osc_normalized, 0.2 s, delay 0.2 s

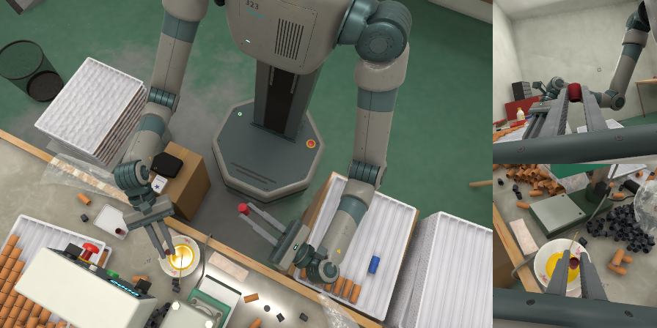R 698 -56 101, 50 54 -68, 73 -68 0, 18. L 523 117 246, -16 -94 30, -99 15 -7, 24. Base. Camera 699 189 1136, -31 -14 -94, -42 91 1

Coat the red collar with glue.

[0.001, -0.001, -0.003, 0.000, 0.000, 0.000, 1.00, 0.000, 0.000, 0.000, 0.000, 0.000, 0.000, 0.72, 0.000, 0.000, 0.000]
